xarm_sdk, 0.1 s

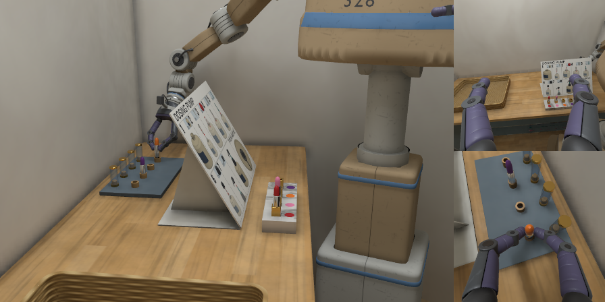R 44 -664 921, 65 -1 -76, -2 -100 0, 9, tips 0 -13 145, 0 13 146. L 310 129 1329, 29 -95 -15, -96 -29 -3, 126, tips 0 75 146, 0 -74 147. Base. Camera 1201 169 1354, -85 -43 -30, -45 89 -1
right.set_servo_cartesian([43.7, -663.9, 920.9, -180.0, -40.8, -1.1])
right.set_gripper_position(61)
right.move_thumb(0.0, -13.0, 145.3)
right.move_index(0.0, 12.7, 146.2)
left.set_servo_cartesian([309.8, 129.4, 1329.4, -167.0, -81.2, -86.2])
left.set_gripper_position(850)
left.move_thumb(0.0, 74.6, 146.0)
left.move_index(0.0, -74.1, 146.5)
base.move(0.0, 0.0, 0.0)

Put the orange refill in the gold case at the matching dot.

right.set_servo_cartesian([63.7, -662.2, 946.7, -179.6, -42.2, 1.2])
right.set_gripper_position(0)
right.move_thumb(0.0, 9.0, 133.9)
right.move_index(0.0, -20.5, 126.9)
left.set_servo_cartesian([309.6, 129.7, 1329.5, -166.9, -81.3, -86.3])
base.move(0.1, 0.0, 0.0)
